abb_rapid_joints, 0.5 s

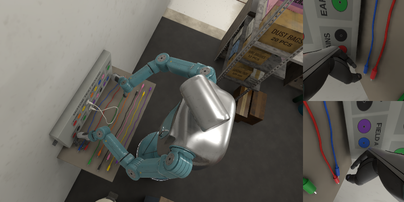R joints 62 23 -94 73 11 -83 55, 558 -260 51, 1 -69 -72, 100 1 0, 10, tips 15 29 124, 15 65 125, 6 43 74. L joints 29 14 -31 76 -26 -66 12, 571 298 44, 10 68 -73, -99 14 -1, 11, tips 15 -28 125, 15 -65 126, 6 -43 74. Torso joints 418. Base. Camera 224 421 1346, 3 -42 -91, -92 -37 14
T_ROB_R: MoveAbsJ [62.4,23.0,-93.7,73.0,11.1,-83.1,54.8], vmax, fine, tool0;
T_ROB_R: g_MoveTo 10.3;
T_ROB_R: Set_thumb [14.9,28.8,124.2];
T_ROB_R: Set_index [15.0,64.9,124.9];
T_ROB_R: Set_middle [6.2,43.3,73.9];
T_ROB_L: MoveAbsJ [28.8,14.0,-31.0,75.6,-25.7,-66.2,12.4], vmax, fine, tool0;
T_ROB_L: g_MoveTo 11.2;
T_ROB_L: Set_thumb [15.4,-28.1,124.7];
T_ROB_L: Set_index [15.4,-65.1,125.7];
T_ROB_L: Set_middle [6.4,-43.5,74.3];
Set_torso [418.4];
Set_base [0.0,0.0,0.0];

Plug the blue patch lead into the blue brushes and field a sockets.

T_ROB_R: MoveAbsJ [63.0,20.8,-94.6,69.7,12.6,-84.1,56.7], vmax, fine, tool0;
T_ROB_R: g_MoveTo 10.9;
T_ROB_R: Set_thumb [14.9,28.6,124.2];
T_ROB_R: Set_index [14.7,65.1,125.0];
T_ROB_R: Set_middle [6.1,43.2,73.9];
T_ROB_L: MoveAbsJ [31.0,13.2,-32.8,72.7,-26.4,-68.5,15.8], vmax, fine, tool0;
T_ROB_L: g_MoveTo 10.8;
T_ROB_L: Set_thumb [15.3,-28.4,124.7];
T_ROB_L: Set_index [15.3,-64.9,125.7];
T_ROB_L: Set_middle [6.4,-43.2,74.3];
Set_base [0.1,-0.1,0.0];
